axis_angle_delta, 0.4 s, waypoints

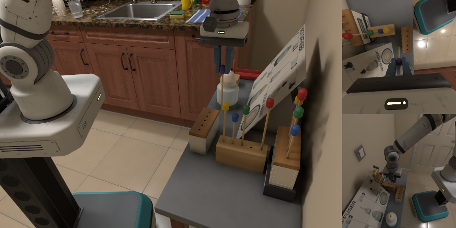R 584 23 1041, 1 0 -100, -92 40 -1, 16. Base. Camera 494 -582 1342, -9 80 -59, 99 4 -9

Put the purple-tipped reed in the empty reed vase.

position: -3.3 4.0 -1.3; gripper: 0.0
base: 0.0 0.0 0.0
